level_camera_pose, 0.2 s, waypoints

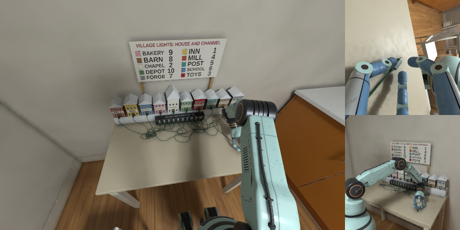R 458 671 356, 35 58 -73, -60 -47 -65, 23, tips 0 -20 146, 17 10 147, -17 10 147. Base. Camera 1503, 0 71 70, 100 0 0
R614668339535558427440453435023t500500500i500500500m500500500 B500500500

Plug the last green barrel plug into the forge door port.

R615670338535559427440453435023t500501500
